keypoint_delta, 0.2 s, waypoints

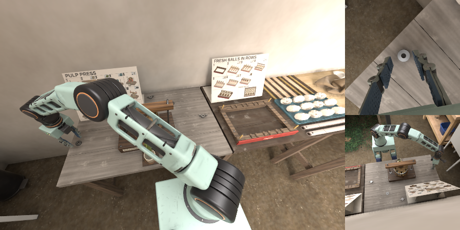R -541 615 326, -16 98 5, 33 0 95, 48. Base. Camera 669, 0 78 63, 100 0 0

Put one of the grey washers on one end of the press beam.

R500502502 B500500500
